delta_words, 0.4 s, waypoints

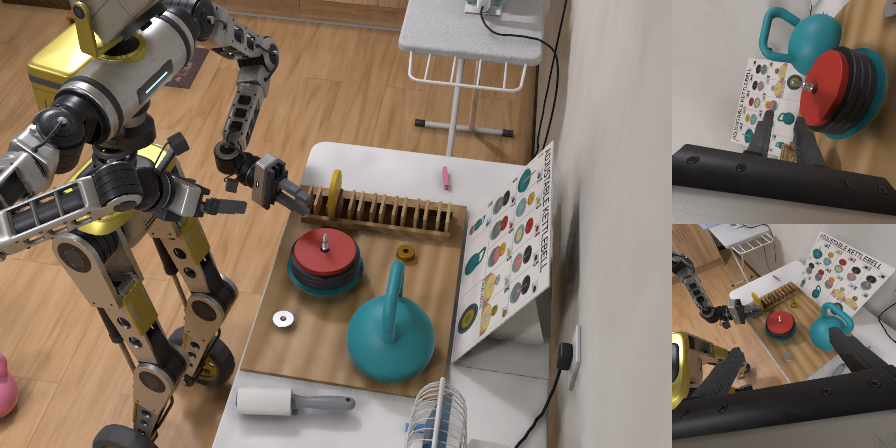R -200 1018 1135, 56 60 58, 78 -14 -62, 110. L -65 1312 1436, 80 13 -59, -14 99 2, 27. Base. Camera 2204, 0 69 72, 100 0 0

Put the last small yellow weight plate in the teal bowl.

R right 0 tipaway 0 L right 21 up 17 away 28 tipaway 5 cw 2 tipleft 17 open 9 B500500500
